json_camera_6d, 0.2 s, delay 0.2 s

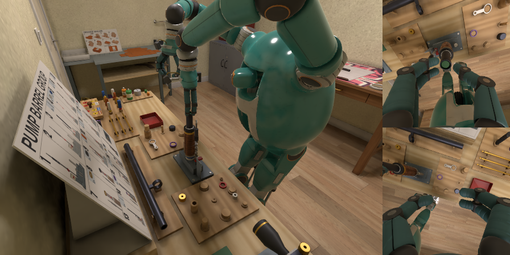R -97 -214 862, -15 92 36, -75 -34 57, 45, tips 0 -32 130, 12 30 130, -12 31 130. L -7 -67 739, 1 84 54, -15 -53 84, 26, tips 0 22 145, 12 -21 147, -12 -22 147. Base. Camera 617, -1 -84 -54
{"right": {"position": [-0.097, -0.214, 0.862], "rotation": [-0.646, 0.180, -0.741, -0.748, -0.343, 0.569], "gripper": 0.045, "thumb": [0.000, -0.032, 0.130], "index": [0.012, 0.030, 0.130], "middle": [-0.012, 0.031, 0.130]}, "left": {"position": [-0.007, -0.067, 0.739], "rotation": [-0.988, 0.094, -0.121, -0.153, -0.528, 0.836], "gripper": 0.026, "thumb": [0.000, 0.022, 0.145], "index": [0.012, -0.021, 0.147], "middle": [-0.012, -0.022, 0.147]}, "base": [0.000, 0.000, 0.000]}

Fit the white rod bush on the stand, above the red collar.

{"right": {"position": [-0.096, -0.214, 0.862], "rotation": [-0.647, 0.180, -0.741, -0.748, -0.343, 0.569], "gripper": 0.046, "thumb": [0.000, -0.032, 0.129], "index": [0.012, 0.031, 0.130], "middle": [-0.012, 0.031, 0.131]}, "left": {"position": [0.008, -0.072, 0.712], "rotation": [-0.999, 0.032, 0.015, -0.004, -0.534, 0.845], "gripper": 0.013, "thumb": [0.000, 0.016, 0.144], "index": [0.012, -0.018, 0.146], "middle": [-0.012, -0.017, 0.146]}, "base": [0.000, 0.000, 0.000]}
